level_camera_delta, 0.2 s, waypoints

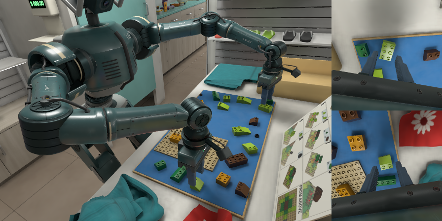R 43 482 411, 0 100 -1, -53 -1 -85, 41. L 389 478 791, 1 100 0, -74 1 -68, 40. Base. Camera 543, -5 53 85, 100 9 0

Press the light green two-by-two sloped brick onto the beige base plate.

R502512501501498500500 L500500500 B500500500
